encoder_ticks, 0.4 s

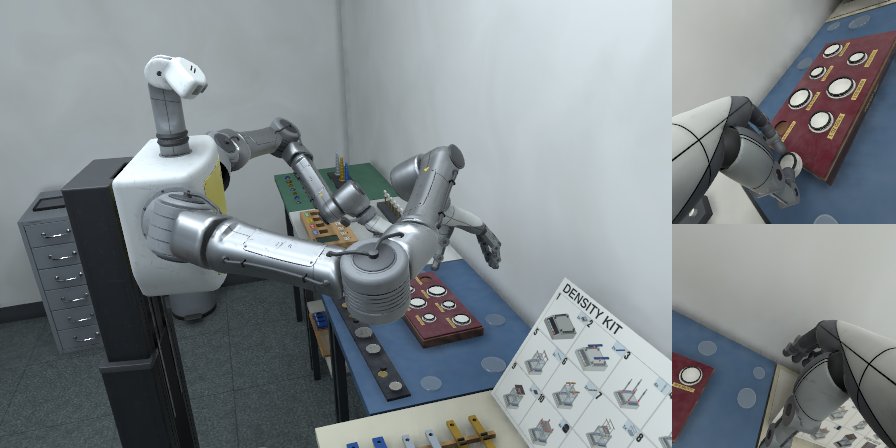R joints 72 50 -52 102 -125 87 -119, 647 -114 274, 0 0 -100, 100 0 0, 104, tips 9 -10 133, 25 112 135, 7 113 135, -11 113 131. L joints 46 77 -82 126 19 -41 73, 547 272 74, 3 -3 -100, -93 35 -4, 9, tips 17 -33 123, 18 -69 124, 7 -48 68, -11 -46 61. Torso joints 776. Base. Camera 335 -1167 851, 4 91 -40, 100 -7 -6
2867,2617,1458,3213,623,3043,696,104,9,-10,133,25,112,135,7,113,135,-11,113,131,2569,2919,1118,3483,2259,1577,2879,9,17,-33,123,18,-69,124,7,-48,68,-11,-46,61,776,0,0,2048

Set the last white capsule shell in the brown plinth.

2867,2619,1459,3216,624,3043,697,104,9,-10,133,25,112,135,7,113,135,-11,113,131,2647,2817,1106,3347,2330,1564,2878,0,18,-41,119,20,-60,121,7,-48,68,-11,-45,61,776,0,0,2048
